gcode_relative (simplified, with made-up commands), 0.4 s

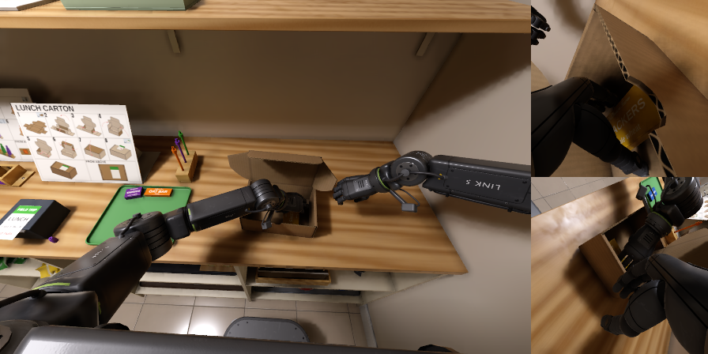R 468 -231 132, 27 -14 -95, -3 99 -15, 32, tips 12 17 104, 18 62 106, 4 62 106, -10 62 102, -23 64 92. L 492 -68 18, 34 3 -94, -8 100 0, 81, tips 12 7 104, 17 -85 106, 4 -88 105, -11 -89 102, -23 -86 87. Base. Head 3 50. Camera 131 2 632, 64 4 -77, 5 -100 0

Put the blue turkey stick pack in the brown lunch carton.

T1 G91 G1 X0.0 Y0.0 Z0.0 A0.0 B0.0 C0.0 S32.0
T2 G91 G1 X0.0 Y0.0 Z5.7
T2 M100 (index) 0.0 -1.1 0.1
